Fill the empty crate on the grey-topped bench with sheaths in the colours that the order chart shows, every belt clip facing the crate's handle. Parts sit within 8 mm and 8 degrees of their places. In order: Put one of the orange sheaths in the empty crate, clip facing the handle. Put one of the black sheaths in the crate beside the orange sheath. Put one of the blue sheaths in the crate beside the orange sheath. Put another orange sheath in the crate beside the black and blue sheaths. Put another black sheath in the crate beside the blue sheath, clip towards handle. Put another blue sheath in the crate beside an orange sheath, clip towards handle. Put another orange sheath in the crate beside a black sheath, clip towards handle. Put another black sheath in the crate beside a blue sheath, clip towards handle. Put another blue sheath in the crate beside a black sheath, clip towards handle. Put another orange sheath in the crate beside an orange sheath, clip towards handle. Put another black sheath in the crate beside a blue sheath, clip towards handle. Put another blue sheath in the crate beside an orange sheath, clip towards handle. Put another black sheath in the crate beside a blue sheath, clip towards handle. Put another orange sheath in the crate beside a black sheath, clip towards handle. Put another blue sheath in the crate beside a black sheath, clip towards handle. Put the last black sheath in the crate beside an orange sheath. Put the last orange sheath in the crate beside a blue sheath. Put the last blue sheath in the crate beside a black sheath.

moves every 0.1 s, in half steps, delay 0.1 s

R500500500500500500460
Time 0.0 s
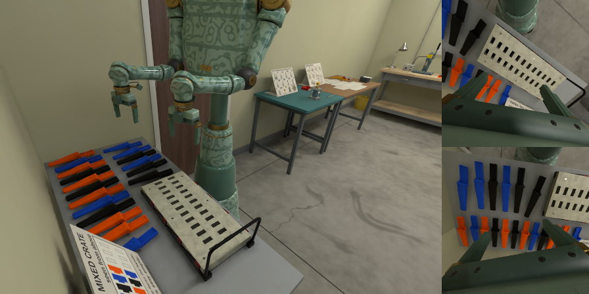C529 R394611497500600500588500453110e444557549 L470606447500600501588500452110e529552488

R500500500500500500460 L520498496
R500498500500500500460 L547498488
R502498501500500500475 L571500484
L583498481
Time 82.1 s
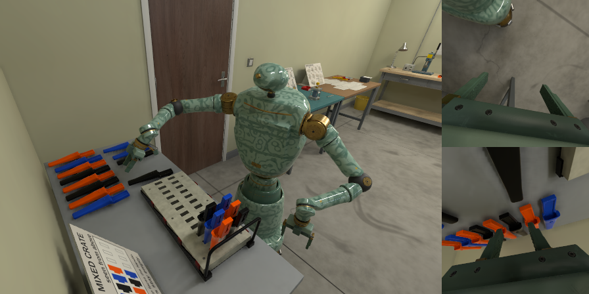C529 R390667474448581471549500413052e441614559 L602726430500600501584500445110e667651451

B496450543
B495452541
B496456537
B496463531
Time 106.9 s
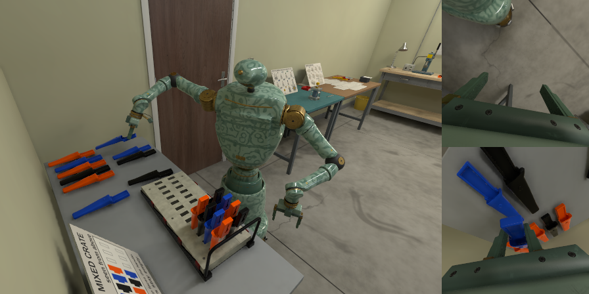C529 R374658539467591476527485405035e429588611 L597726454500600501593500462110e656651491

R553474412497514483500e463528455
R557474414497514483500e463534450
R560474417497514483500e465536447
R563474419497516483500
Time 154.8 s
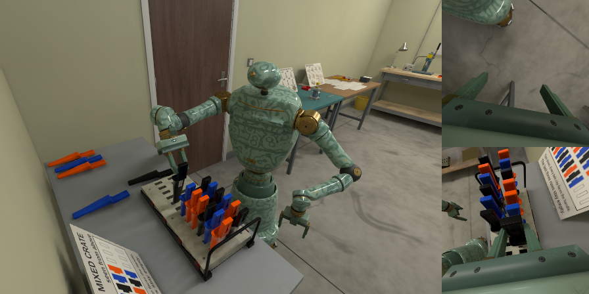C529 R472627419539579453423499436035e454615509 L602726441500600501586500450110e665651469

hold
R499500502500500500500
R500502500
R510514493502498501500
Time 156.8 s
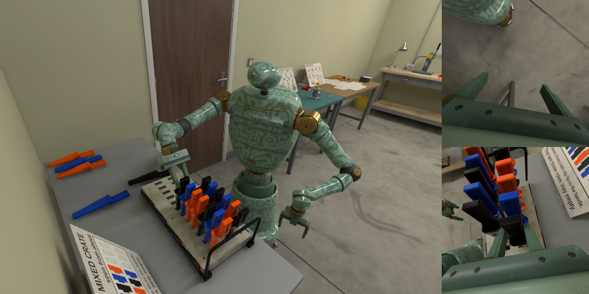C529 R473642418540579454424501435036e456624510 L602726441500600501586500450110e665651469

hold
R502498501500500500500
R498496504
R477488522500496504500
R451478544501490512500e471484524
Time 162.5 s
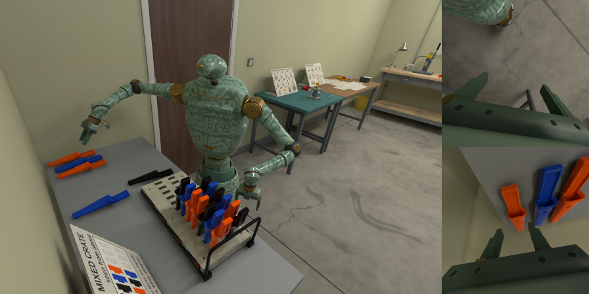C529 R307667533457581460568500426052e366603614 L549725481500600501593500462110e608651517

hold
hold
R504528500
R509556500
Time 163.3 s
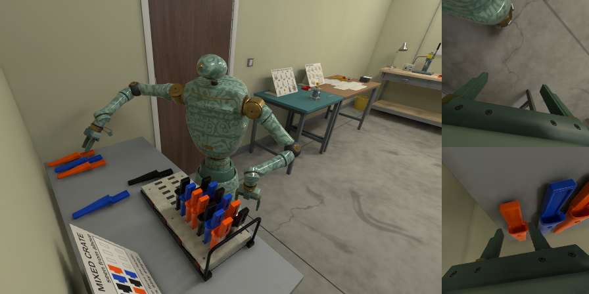C529 R308680532456581460567500426052e365606611 L549726481500600501593500462110e608651517

R502522501
R502508501
hold
hold
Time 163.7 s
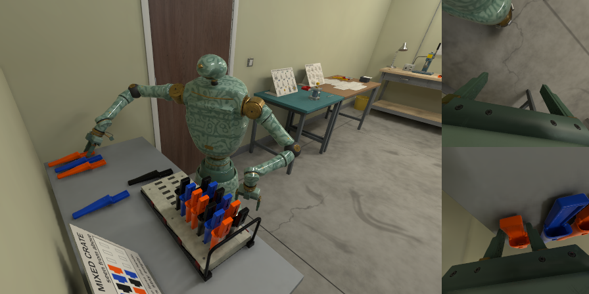C529 R308686532456581460567500426044e365609610 L549726481500600501593500462110e608651517

R500500500500500500460
R500500500500500500460
R500500500500500500490
R500500500500500500490
R500484500501502498490
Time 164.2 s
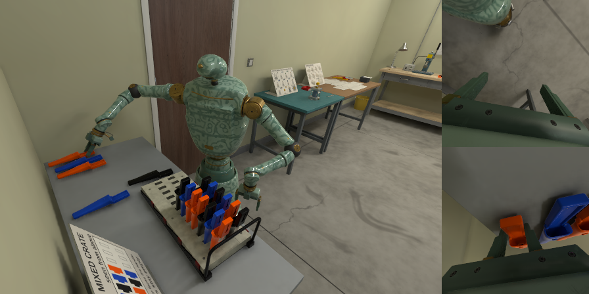C529 R308686532456581460567500426035e365609610 L549726481500600501593500462110e608651517

R503456499500504496500
R513430495498510490500
R531418485498518481500
R548420476500522476500
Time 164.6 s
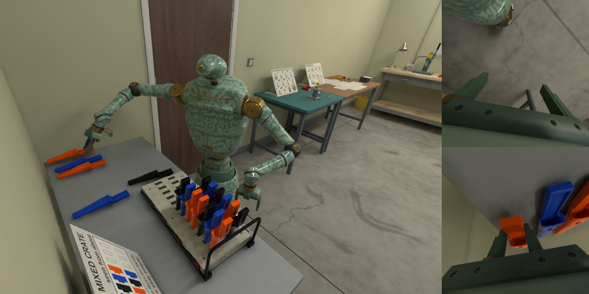C529 R309678532458582462564497423035e366606612 L549726481500600501593500462110e608651517

R567428464499524473500
R580438455498522475500
R589450450499520478500
R592460447498520479500
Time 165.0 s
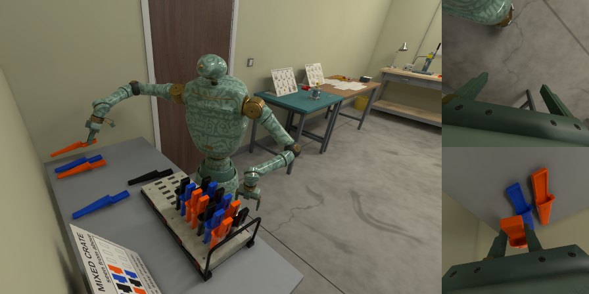C529 R323662525467589467548486413035e365604611 L549726481500600501593500462110e608651517

R596466445498518479500
R596470445498518479500
R596474445500518480500e492514441
R598474444499516482500
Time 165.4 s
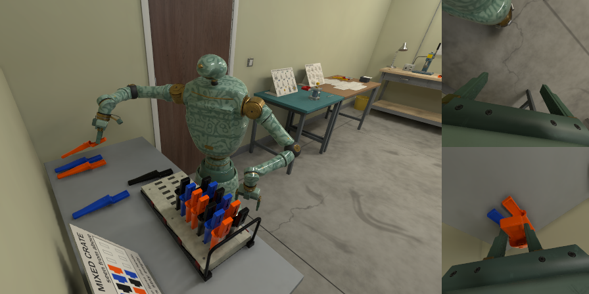C529 R344654513477593471532479408035e363608601 L549726481500600501593500462110e608651517

R598472444498516481500
R596474445498518481500
R596474445498518481500
R596474445498516481500
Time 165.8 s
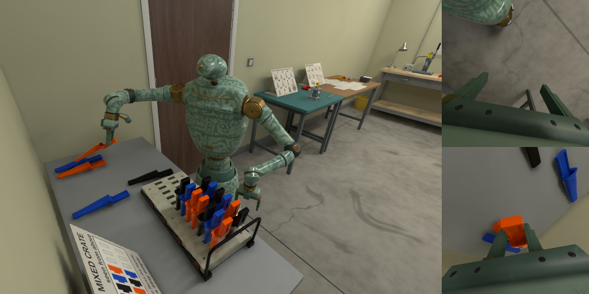C529 R365648501486595473515475404035e363611586 L549726481500600501593500462110e608651517

R597474445498516479500
R595474446498518479500
R596474445498518481500
R596474445498516481500
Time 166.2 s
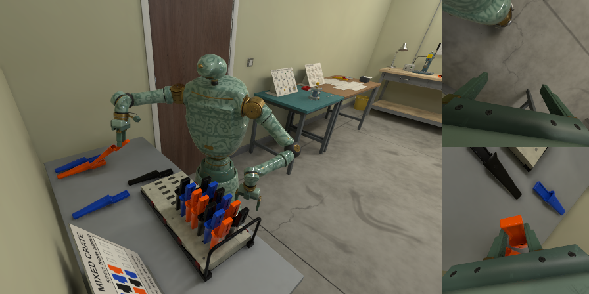C529 R387643489497596473498473404035e365612568 L549726481500600501593500462110e608651517

R596476445498516481500
R596476445498518481500
R596476445498518481500e546510422
R596476445498516481500
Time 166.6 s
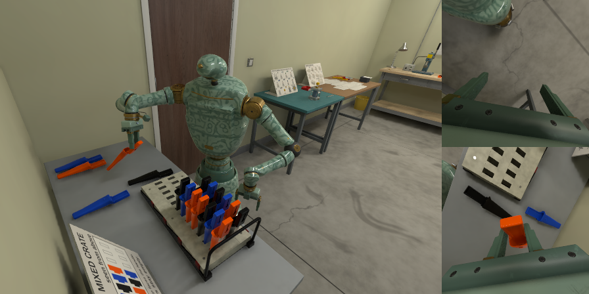C529 R408637476507596472481474405035e373612550 L549726481500600501593500462110e608651517

R596478445498516481500e550496433
R596480445498518481500e552494438
R596478445496518480500
R596480443496518480500e558494445
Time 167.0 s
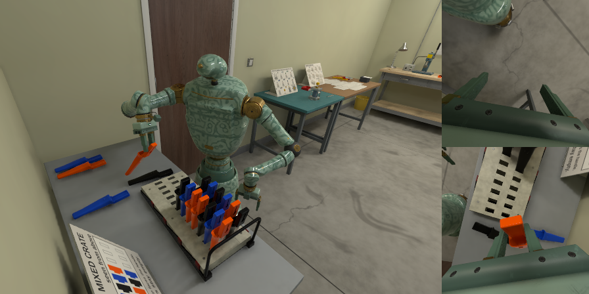C529 R430633464516594470465477409035e385612535 L549726481500600501593500462110e608651517

R595482442498518481500
R596482443498518481500
R596484443496518480500e568494456
R595486442495518482500e572496462
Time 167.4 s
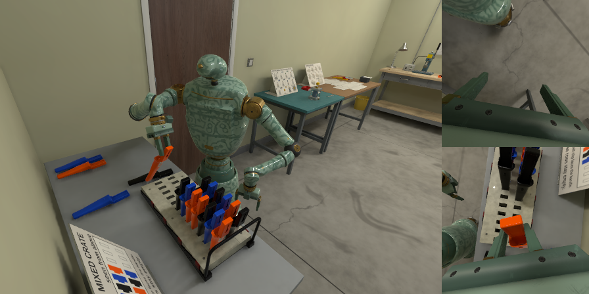C529 R451629451525591467450483415035e400610522 L549726481500600501593500462110e608651517

R595488442496518480500e577496465
R594490444496518480500e575490470
R588492446496520480500e574492477
R575496451495520478500e562500484
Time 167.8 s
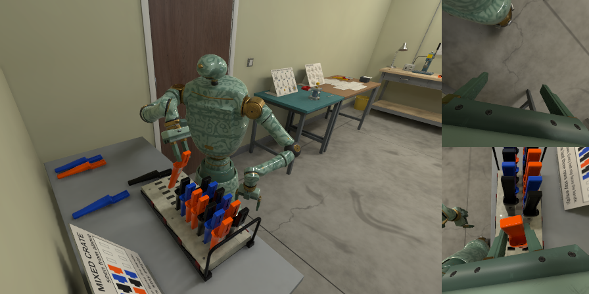C529 R473627438533586462436490423035e417608514 L549726481500600501593500462110e608651517

R559500461496522476500e541504492
R538500474496518480500e522504495
R514500489e505504498
R501500498499502497500
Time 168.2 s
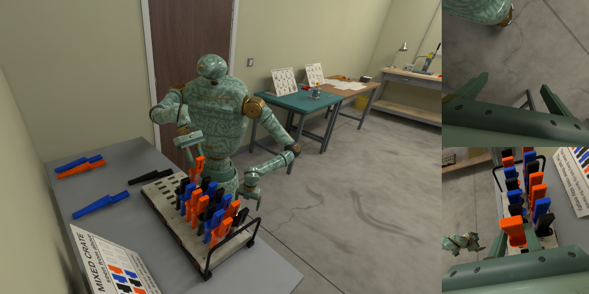C529 R487627430540580455425500434035e428608512 L549726481500600501593500462110e608651517

hold
hold
R502510490499502502500
R505520480498504504505
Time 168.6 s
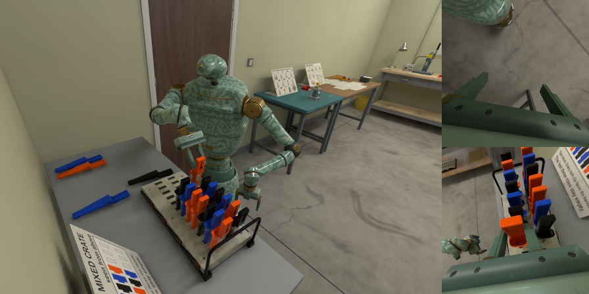C529 R487627430540579454424501435035e428608512 L549726481500600501593500462110e608651517

R504522486
R500522496
R495524502
R496526505
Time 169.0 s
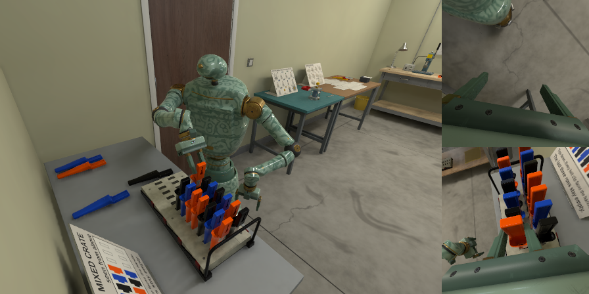C529 R488632427538580453423500436035e431610512 L549726481500600501593500462110e608651517

R496530505
R495532506
R496526505
R498520504
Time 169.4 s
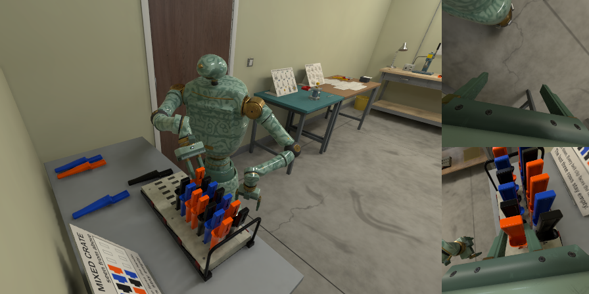C529 R487639428538579453423500436035e429614513 L549726481500600501593500462110e608651517

R498510504
hold
hold
hold
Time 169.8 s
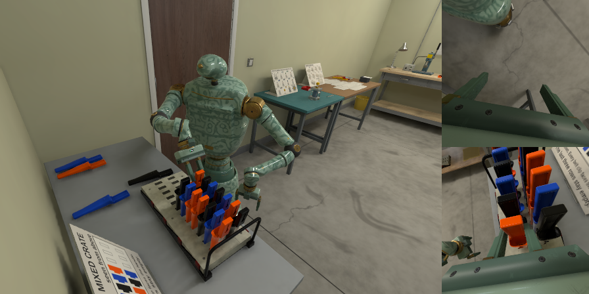C529 R486641428538579453423500436035e428616513 L549726481500600501593500462110e608651517

R500500500500500500517
hold
hold
hold
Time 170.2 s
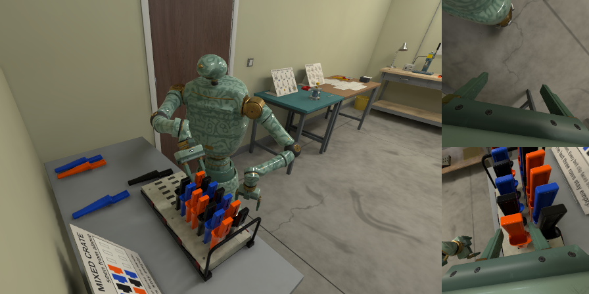C529 R486642428539579453423500436052e428616513 L549726481500600501593500462110e608651517

R487492509500496504500
R461482522501490512500
R443482529501482518500
R437492526503476523500
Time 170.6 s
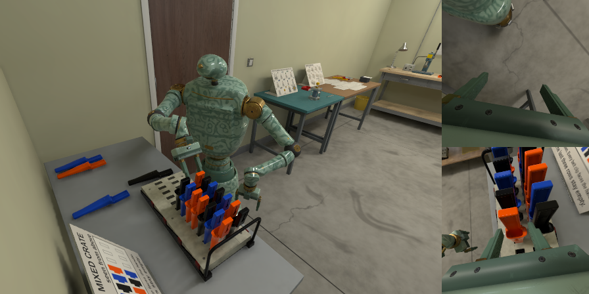C529 R481639431536582455427495432052e424615513 L549726481500600501593500462110e608651517

R437502522504474526500
R439508518503474528500
R437512518503476528500
R435514517503474528500
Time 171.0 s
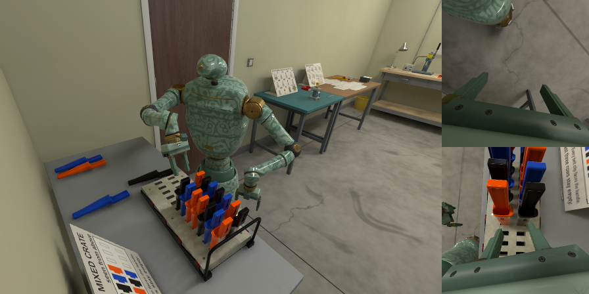C529 R467640435527589462443483419052e415609515 L549726481500600501593500462110e608651517

R436514515504474526500
R437518513505474527500
R435518512503474528500
R437518513503476528500
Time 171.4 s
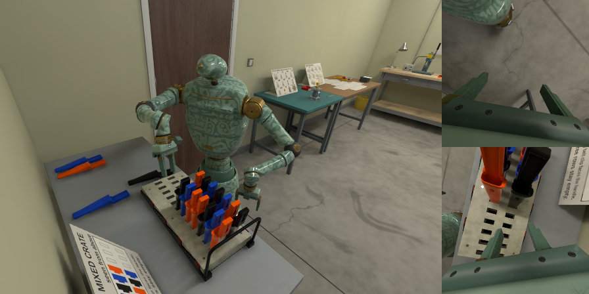C529 R453644438515594469465476409052e410605517 L549726481500600501593500462110e608651517

R437518513503476528500
R438520511503474528500
R439520509503474528500
R439522509503476528500
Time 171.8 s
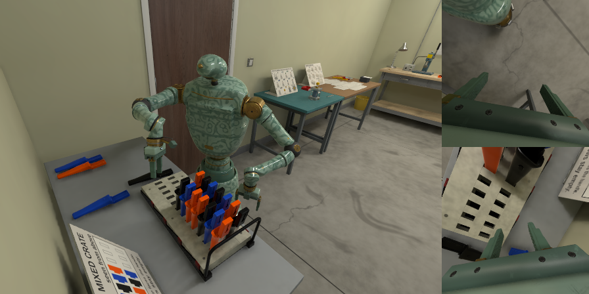C529 R438649440501596472490472405052e405602519 L549726481500600501593500462110e608651517

R440522510503476528500
R439522509503474528500
R439522508502474525500
R439524508502476525500
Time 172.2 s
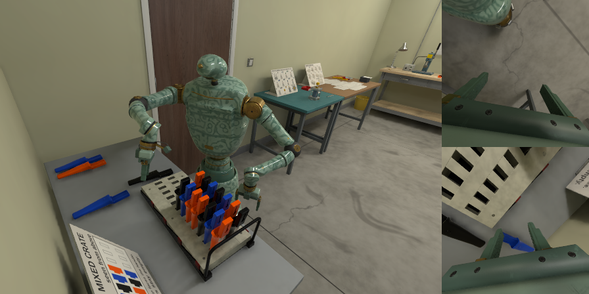C529 R425654442486595472515474405052e400601522 L549726481500600501593500462110e608651517

R441526508503476528500e482508511
R442526507503474528500
R442526507503474528500
R442526507501476527500
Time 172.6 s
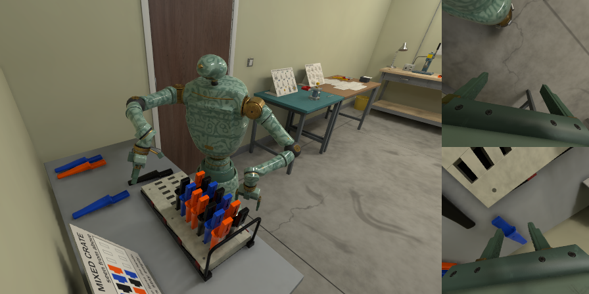C529 R411660443473591470538481409052e396602525 L549726481500600501593500462110e608651517

R445528506501476527500
R445530506503474528500
R447534505504474526500
R454540503502476525500
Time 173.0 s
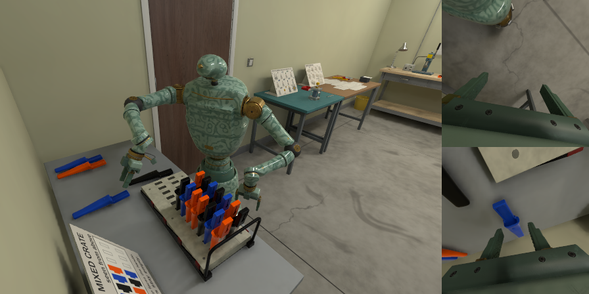C529 R399667444461585464558493419052e391603528 L549726481500600501593500462110e608651517

R470532504501484518500
R488514501
R497502501499498502500
hold
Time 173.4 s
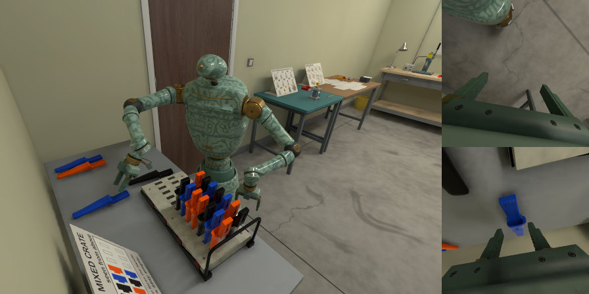C529 R393673445456581461566500425052e390606529 L549726481500600501593500462110e608651517

hold
R499532502500502500500
R497564501e515528491
R497562501
